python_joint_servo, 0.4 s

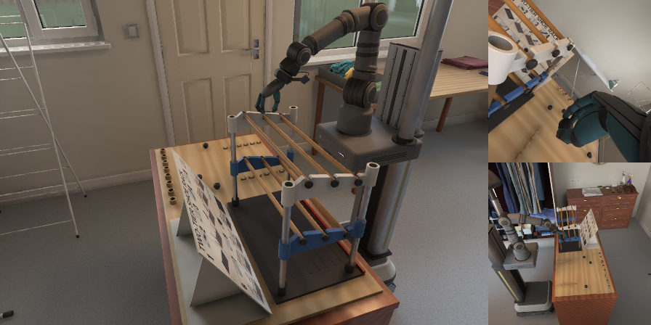R joints -26 -11 -19 124 -14 30 16, 450 41 292, 0 0 -100, 100 0 0, 18, tips 13 26 105, 19 55 105, 3 58 104. Torso joints 588. Base. Camera 835 987 704, -25 -82 -51, -95 30 -2
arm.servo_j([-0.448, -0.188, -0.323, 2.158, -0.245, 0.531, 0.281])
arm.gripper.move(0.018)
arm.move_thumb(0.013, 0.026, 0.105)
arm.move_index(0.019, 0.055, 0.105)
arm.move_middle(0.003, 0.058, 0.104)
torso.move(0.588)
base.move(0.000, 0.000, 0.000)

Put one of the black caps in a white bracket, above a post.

arm.servo_j([-0.492, -0.255, -0.073, 1.942, -0.343, 0.883, 0.558])
arm.gripper.move(0.003)
arm.move_thumb(0.013, 0.037, 0.101)
arm.move_index(0.019, 0.051, 0.103)
arm.move_middle(0.004, 0.052, 0.102)
